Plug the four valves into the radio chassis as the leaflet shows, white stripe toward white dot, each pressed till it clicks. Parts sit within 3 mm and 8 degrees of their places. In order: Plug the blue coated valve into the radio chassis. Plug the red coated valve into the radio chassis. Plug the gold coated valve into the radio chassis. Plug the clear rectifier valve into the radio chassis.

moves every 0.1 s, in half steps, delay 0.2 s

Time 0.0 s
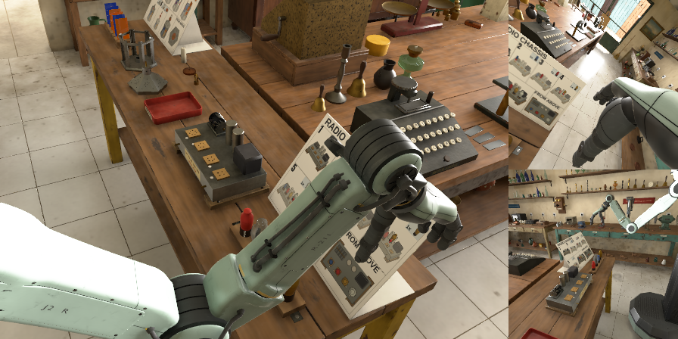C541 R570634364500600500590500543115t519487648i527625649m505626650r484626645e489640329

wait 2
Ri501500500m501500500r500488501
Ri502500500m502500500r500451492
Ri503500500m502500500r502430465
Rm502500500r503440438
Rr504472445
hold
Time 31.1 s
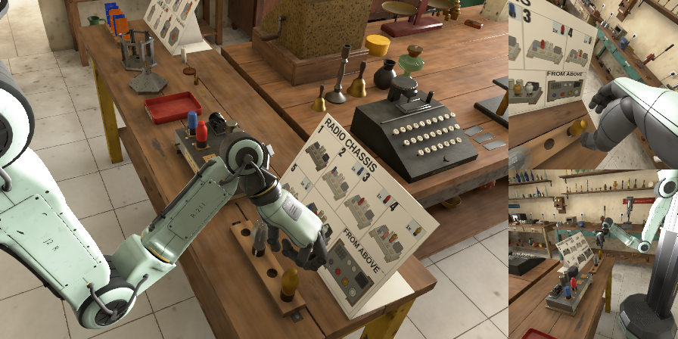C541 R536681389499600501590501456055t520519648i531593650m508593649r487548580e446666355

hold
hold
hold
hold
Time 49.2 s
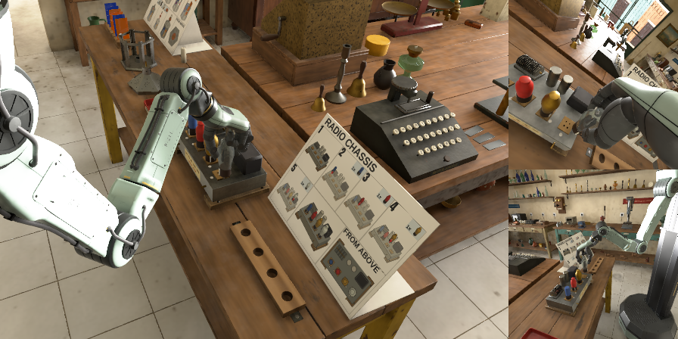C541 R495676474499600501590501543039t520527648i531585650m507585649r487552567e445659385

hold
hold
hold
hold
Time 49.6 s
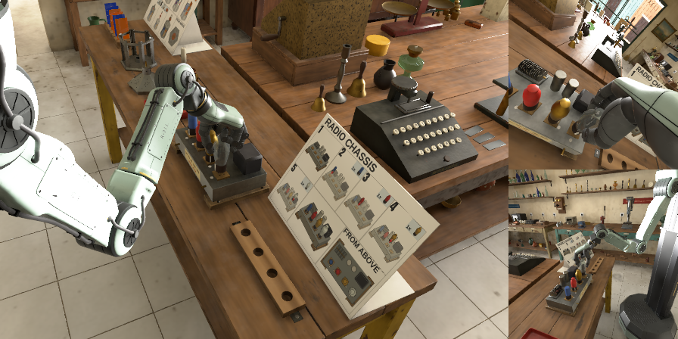C541 R494678477499600501591501541039t520527648i531585650m508585650r487552567e445658386

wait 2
R502500499
R503500497
R502502499
hold
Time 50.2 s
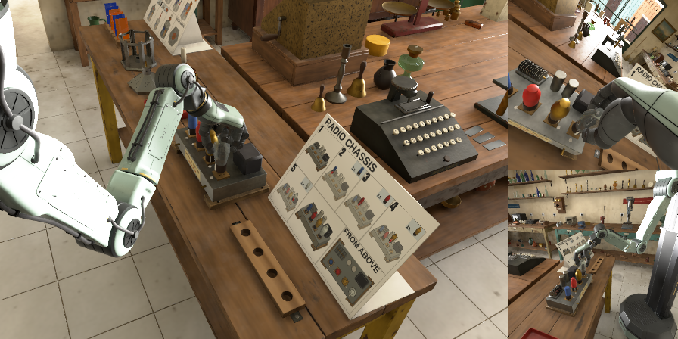C541 R494678476499600501591501541039t520527648i531585650m508585650r487552567e445658386

R500504500
R500504500
R501506498
R501506498
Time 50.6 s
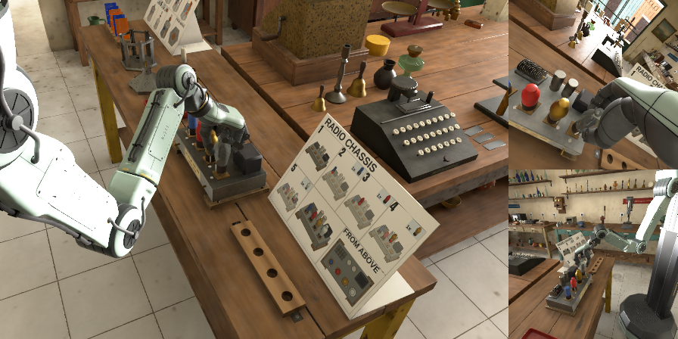C541 R494679476499600501591501541039t520527648i531585650m508585650r487552567e445658386

R500506500
R500508500
hold
hold
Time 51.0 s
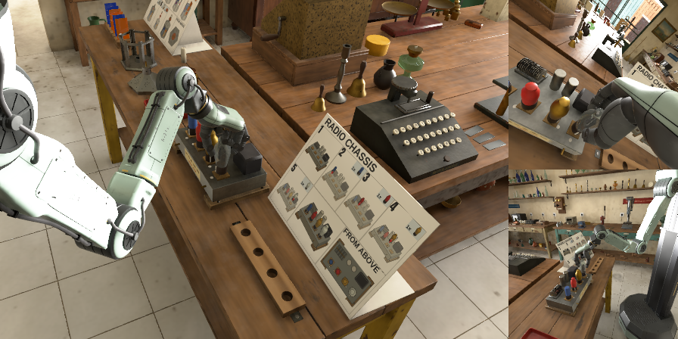C541 R494679476499600501591501541039t520527648i531585650m508585650r487552567e445659385

hold
R500510500
R500516500
R500520500
R498522499
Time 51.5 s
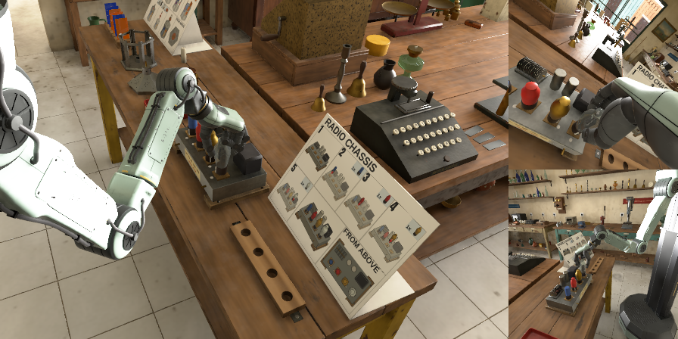C541 R494681476499600501591501541039t520527648i531585650m508585650r487552567e444659385

R498526499
R500528500
hold
hold
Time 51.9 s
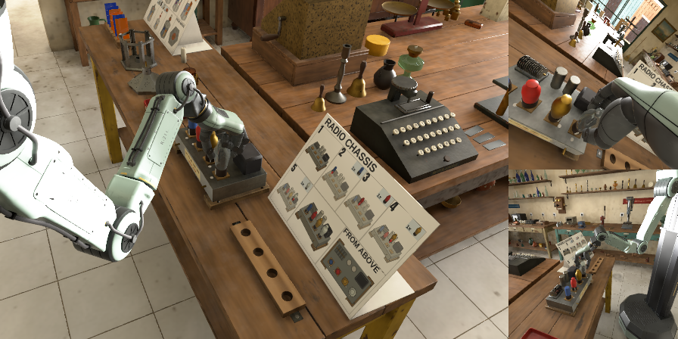C541 R494682476499600502591500541038t520527648i531585650m508584650r487552567e444659384

R502516499
R501508498
R501502498
R501496498
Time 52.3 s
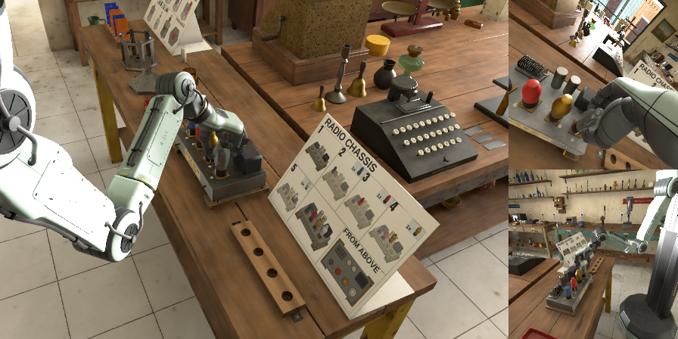C541 R494682476499600502591500541039t520527648i531585650m508584649r487552567e444659384

hold
hold
Rt501520496i499490498m500491497
R500500500t500507499i500496499m500497499
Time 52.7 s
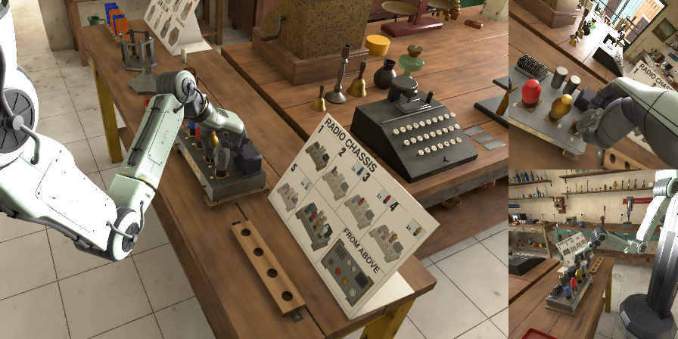C541 R494682476499600501591500541039t520526648i531585650m508585650r487552567e444659384

Rt500499500i500501500m500501500
hold
R500498500i499501500m500501500
R500492500t500499500i500501500m500501500
R500474500500498500500t500498500i500503500m500503500
R500450500t500493500i500506500m500507500r500498504
R501426498t500491500i500508500m500509500r500497507
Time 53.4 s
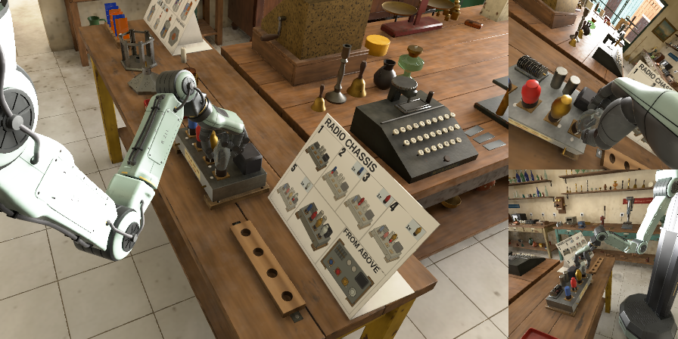C541 R494680476499600501591501541043t520524648i531588650m508587650r487552567e444659385

R495410496t500493500r500497508
R474414489t500497500r500498507
R456428479r500499505
R455450477r500500504
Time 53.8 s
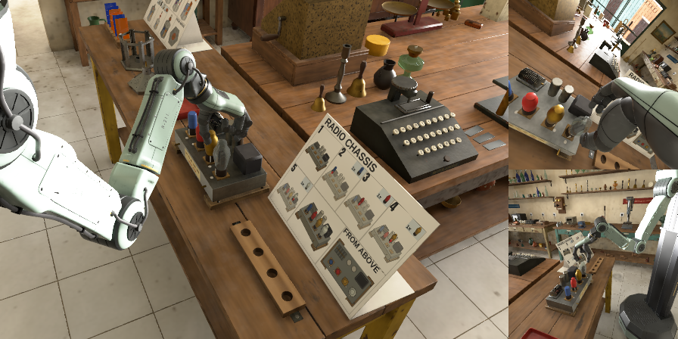C541 R493663475499600502591500542060t519516648i531595650m508596650r487549575e446655391

R466470482
R482488491
hold
hold
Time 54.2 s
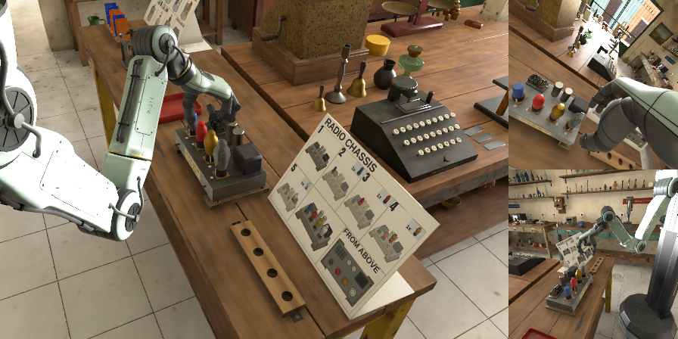C541 R484654471499600502591500542061t519516648i531596650m508596650r487548579e443655393

hold
hold
hold
hold
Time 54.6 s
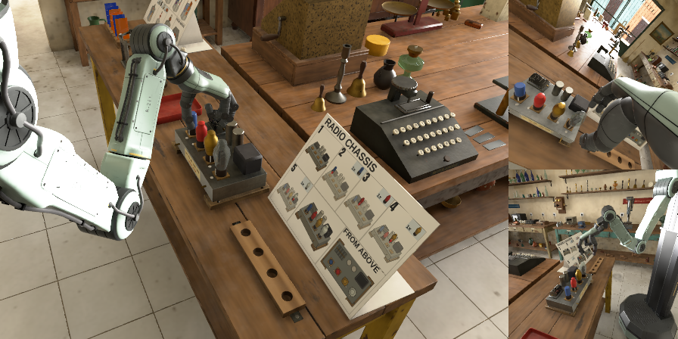C541 R484654471499600501591501542061t519516648i531596650m508596650r487549579e443655393

hold
hold
hold
hold
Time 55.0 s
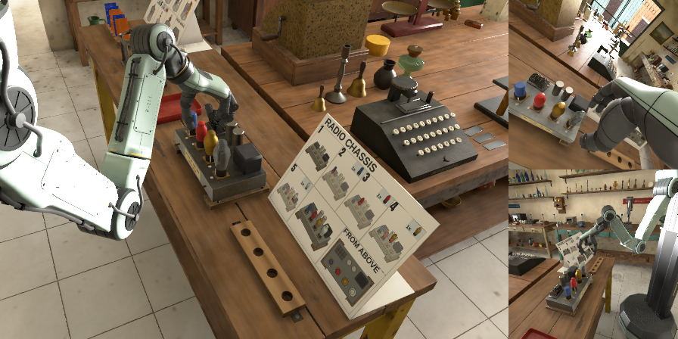C541 R484654471499600501591501542061t519516648i531596650m508596650r487549579e443655393

hold
hold
hold
hold
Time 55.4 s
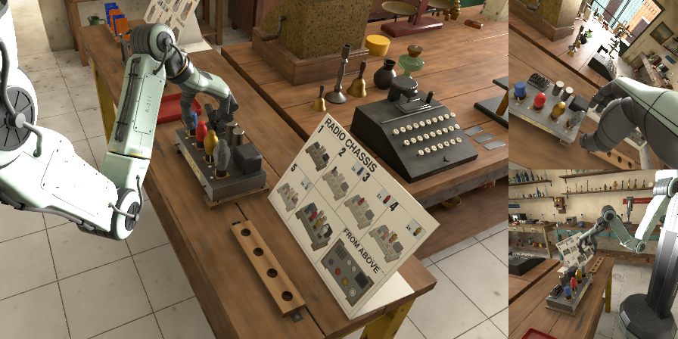C541 R484654471499600501591501542061t519516648i531596650m508596650r487549579e443655393

done
